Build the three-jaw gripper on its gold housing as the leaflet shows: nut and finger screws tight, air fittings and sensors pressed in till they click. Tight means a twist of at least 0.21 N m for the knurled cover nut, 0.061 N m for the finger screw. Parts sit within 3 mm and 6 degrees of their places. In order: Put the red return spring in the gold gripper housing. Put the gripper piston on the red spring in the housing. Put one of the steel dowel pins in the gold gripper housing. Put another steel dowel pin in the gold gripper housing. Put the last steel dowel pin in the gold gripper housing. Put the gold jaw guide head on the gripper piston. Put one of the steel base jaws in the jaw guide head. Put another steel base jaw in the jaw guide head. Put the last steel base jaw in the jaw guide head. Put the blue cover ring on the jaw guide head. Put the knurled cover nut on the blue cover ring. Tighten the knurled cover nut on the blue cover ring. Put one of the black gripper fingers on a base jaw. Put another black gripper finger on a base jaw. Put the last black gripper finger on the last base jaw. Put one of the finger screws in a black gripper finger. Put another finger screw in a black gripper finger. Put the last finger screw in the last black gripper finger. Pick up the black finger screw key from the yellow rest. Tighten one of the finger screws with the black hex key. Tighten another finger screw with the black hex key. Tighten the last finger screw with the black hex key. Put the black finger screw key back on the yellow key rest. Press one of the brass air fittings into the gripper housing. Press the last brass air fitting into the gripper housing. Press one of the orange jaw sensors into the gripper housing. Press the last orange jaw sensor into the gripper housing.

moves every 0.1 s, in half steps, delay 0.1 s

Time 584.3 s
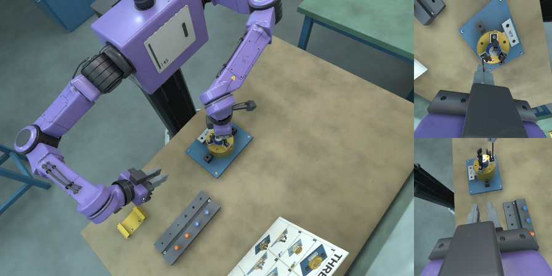C564 R438680305548570552574500433020e345652325 L488686337500600500516500599003e526632411

L500502500502638501500
Re500498500 L500504500500638500500e498554496
L500504500500636500500
L502504501499636502500e495552497
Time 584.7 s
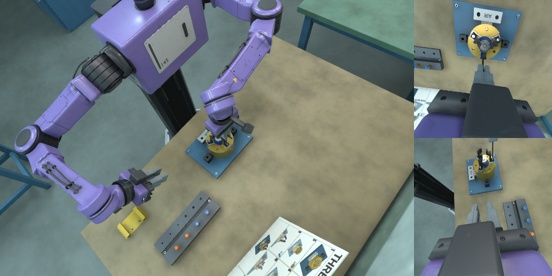C564 R438680305548570552574500433020e345652325 L488686336500600500579500561003e526639411

L502504501501638503500e492552497
L502504501502638501500
L500504500500638500500e487550498
L499504502500628500500
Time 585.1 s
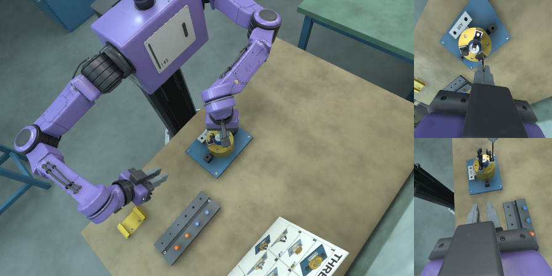C564 R438680305548570552574500433020e345652325 L488686336500600500598500481003e525647410

L499504502500590500500
hold
hold
L500504500502502501500
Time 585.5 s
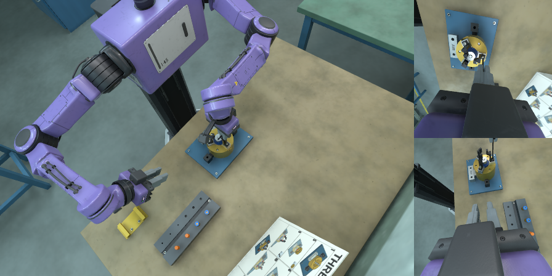C564 R438680305548571552574500433020e345651325 L488686336500600500570500428003e523653410

Le496510499
hold
hold
hold
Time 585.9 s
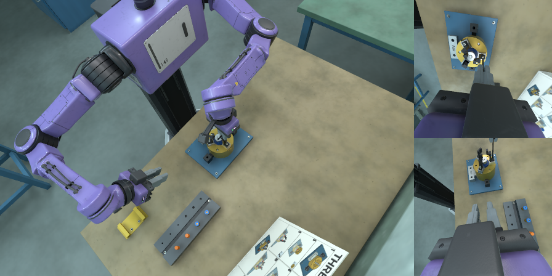C564 R438680305548570552574500433020e345652325 L488686336500600500569500428003e522654410

L499496502500484500500
L500490500500466500500
L500486500500428500500
L500488500500392500500e512454501
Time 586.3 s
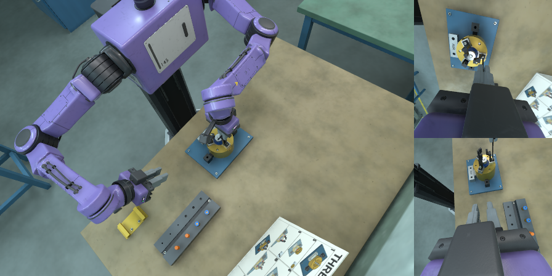C564 R438680304548570552574500433020e345652325 L488685336500600500578500437003e524650410

L501492503501368498500e511456502
L501498503500362500500
L500500500500362500500
L500500500500360500500e507450505
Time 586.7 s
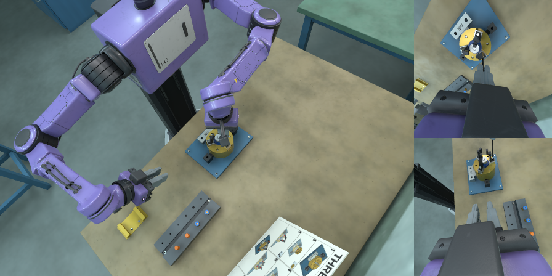C564 R438680305548571552574500433020e345651325 L488684337500600500599500511003e526642411

L500498500500360500500
L500498500500360500500e501456503
L500498500500360500500
L500500500500360500500e496456502
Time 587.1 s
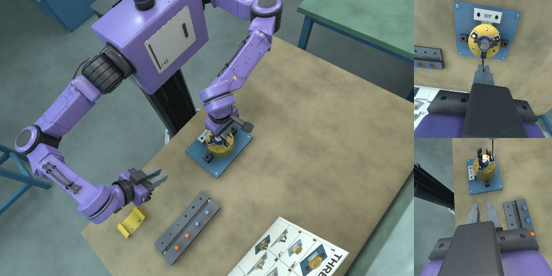C564 R438680305548570552574500433020e345652325 L488684336500600500556500583003e526633411

L502500501500360500500
L500500500500362500500e492454504
L500500500500360500500
L500500500500360500500e484452501
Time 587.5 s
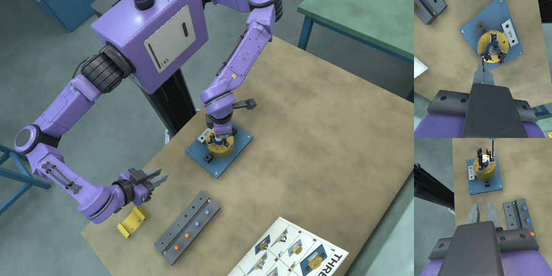C564 R438680305548571552574500433020e345652325 L488684336500600500473500596003e524624412

L500498500500360500500
L500498500500360500500e481454504
L502500501500360500500
L502500501500360500500e474456502
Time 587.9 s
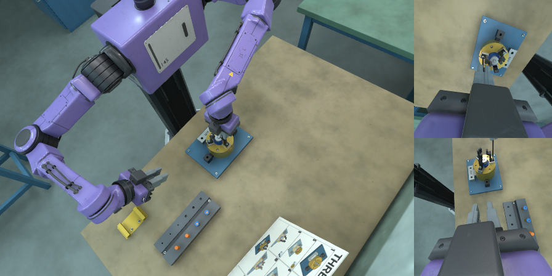C564 R438680305548570552574500433020e345652325 L488684336500600500414500550003e522617412

L502500501500362500500
L500500500500362500500e468458500
L500498500500360500500
L500498500500360500500e463460501
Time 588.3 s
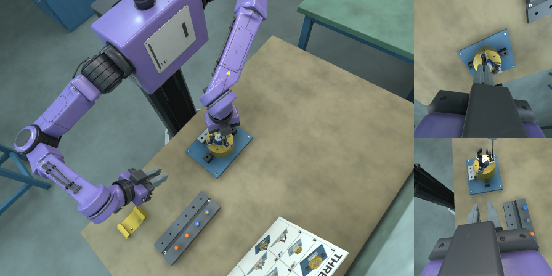C564 R438680305548570552574500433020e345651325 L488684336500600500410500457003e515607412

L502500501500360500500
L502500501500368500500
L502498501500408500500
L500498500
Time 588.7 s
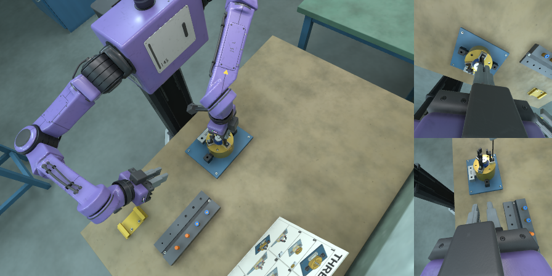C564 R438680305548570552574500433020e345652325 L488684336500600501472501404003e507600413

hold
hold
hold
hold
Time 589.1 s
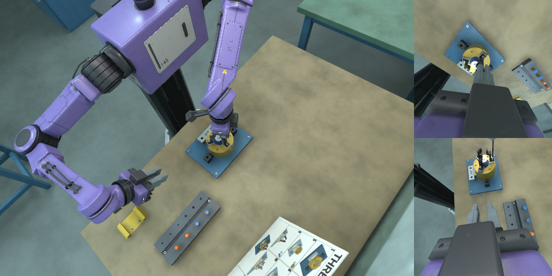C564 R438680305548571552574500433020e345652325 L488684336500600501483501401003e507600413

L500502500
L497506501498500499500
L497510501e506506499
L499510502
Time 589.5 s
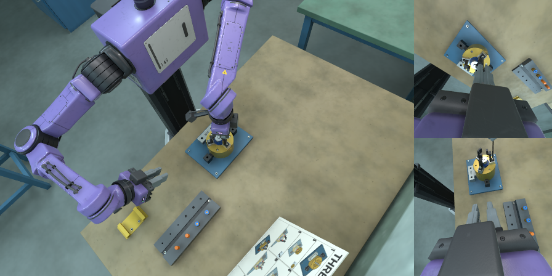C564 R438680305548570552574500433020e345652325 L488685336500600500483500402003e507600412

L500508500
L500506500
hold
hold
L500502500500550500500
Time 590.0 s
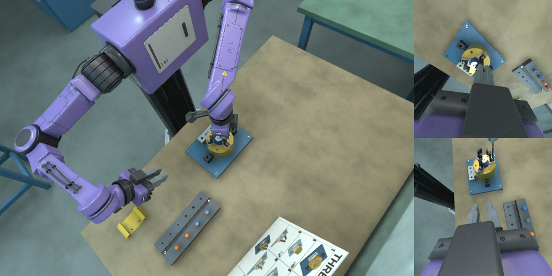C564 R438680305548571552574500433020e345652325 L488686336500600500483500401003e507601412

L499502502500600500500
L499502502502634501500e548540501
L502502501502642501500
L502502501502644501500
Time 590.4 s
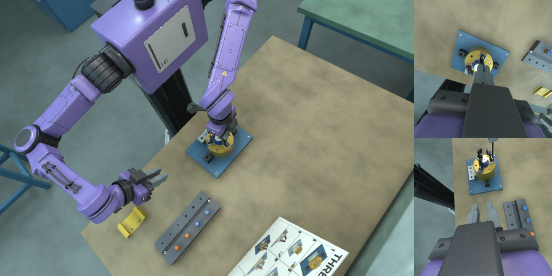C564 R438680305548570552574500433020e345652325 L488686337501600500440500420003e511604412

L502502501502644501500e543552501
L502502501500644500500
L502502501502644501500
L502502501500642500500e530552499
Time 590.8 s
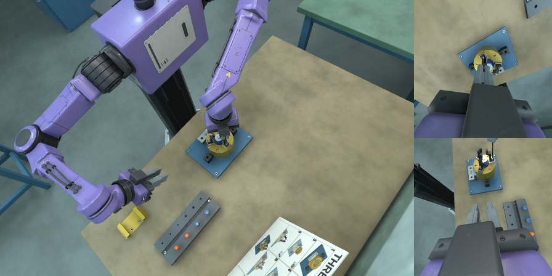C564 R438680305548570552574500433020e345652326 L488686337500600500400500508003e520614412

L502504501500642500500
L502504501500642500500e524556500
L503504499502644501500
L503504499502644501500e516556499
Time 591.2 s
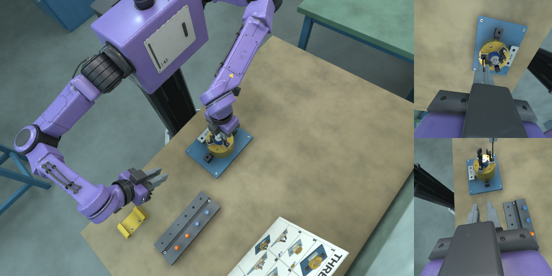C564 R438680305548571552574500433020e345651326 L488686337500600500435501576003e524621412

L503504499500642500500
L501504498500642500500e508556496
L500504500500642500500
L500504500500644500500e504554498
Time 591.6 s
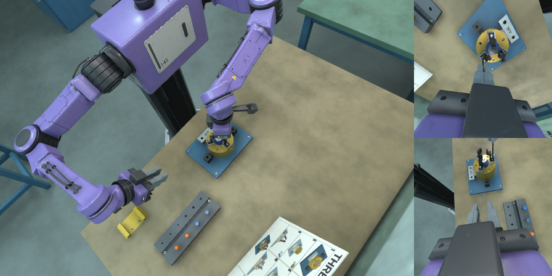C564 R438680305548571552574500433020e345652325 L488686337500600500528500596003e526633411

L500504500500644500500
Re500500500 L500504500500644500500e498556496
L498504499500644500500
L498504499499642502500e492556494
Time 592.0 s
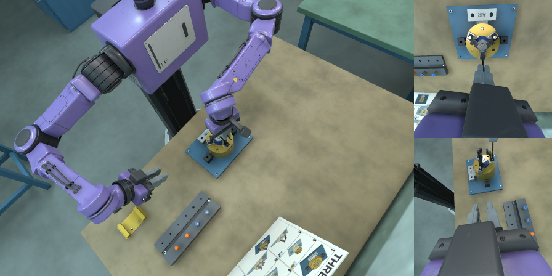C564 R438680305548571552574500433020e345652325 L488686336500600500592499538003e526641411

L498504499499642502500
L498504499499642502500e488556496
L498504499500636500500
L498504499500594500500
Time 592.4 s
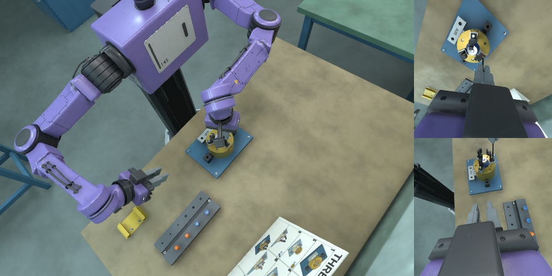C564 R438680305548571552574500433020e345652325 L488686336500600500588500453003e524650410

L498504499499548502500
hold
hold
hold
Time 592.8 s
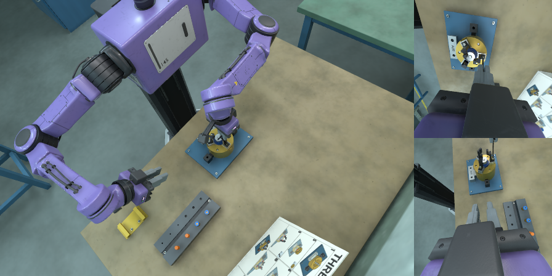C564 R438680305548571552574500433020e345652325 L488686336500600500569499428003e523651410

L498496499500486500500
L498490499500466500500e501488498
L498488499500426500500e506474502
L500488500500392500500e509458501
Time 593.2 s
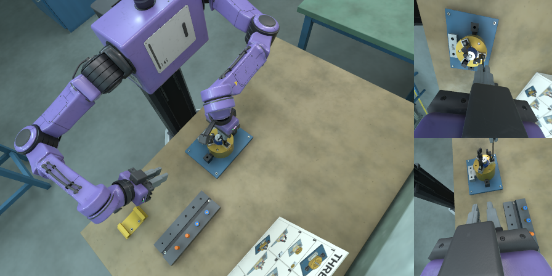C564 R438680305548570552574500433020e345652325 L488686336500600500574500433003e524650410

L502492501500370500500e511452502
L502496501499362502500e513452506
L502498501499360502500
L502500501500360500500e505448503
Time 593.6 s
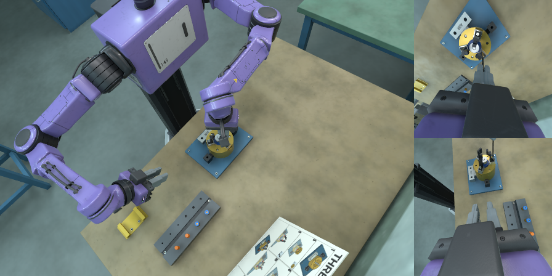C564 R438680305548570552574500433020e345651325 L488684336500600500599500511003e526640411

L502500501500360500500
L502500501500360500500e501454506
L502498501500360500500
L501500503500362500500e497456505
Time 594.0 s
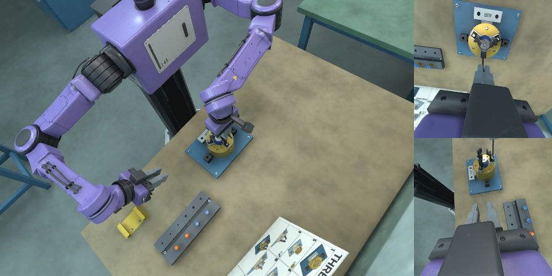C564 R438680305548570552574500433020e345652325 L488684336500600500564500577003e526633411

L501500503500362500500
L499500502500360500500e489454502
L499498502500360500500
L499498502500360500500e485454504
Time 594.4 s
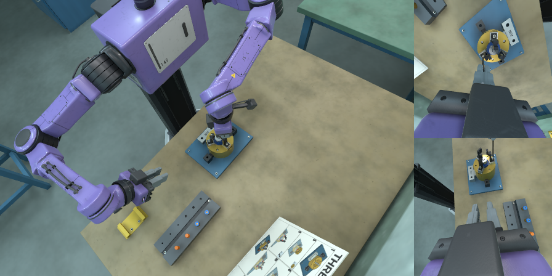C564 R438680305548571552574500433020e345651325 L488684337500600500473500596003e524622412

L500498500499360502500
L500500500499360502500e481454504
L500500500500360500500
L499500502500362500500e472454502
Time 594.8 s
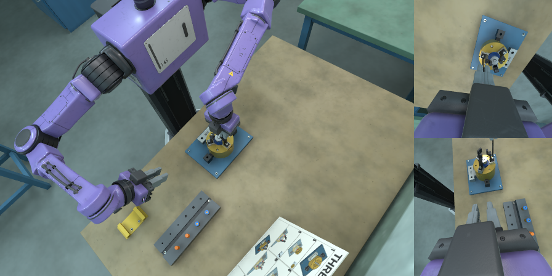C564 R438680305548570552574500433020e345652325 L488684337500600500414500551003e522616413

L499500502500360500500
L499500502499360502500e467458502
L500498500499360502500
L500500500499362502500e460460499
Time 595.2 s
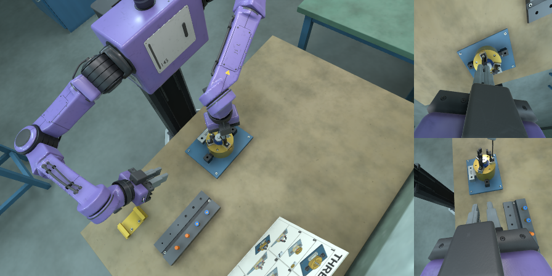C564 R438680305548570552574500433020e345652325 L488685337500600500410500457003e514605413

L501500498500362500500
L499500497500368500500e455468498
L499498497500408500500
L500498500500454500500
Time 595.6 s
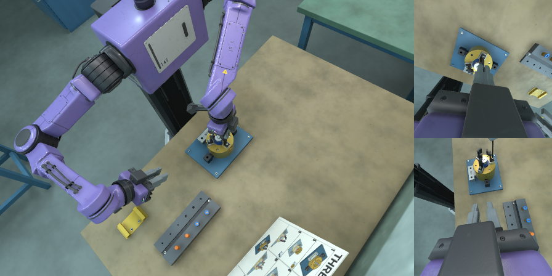C564 R438680305548571552574500433020e345651325 L488685336500600500472500404003e506599413

hold
hold
hold
hold
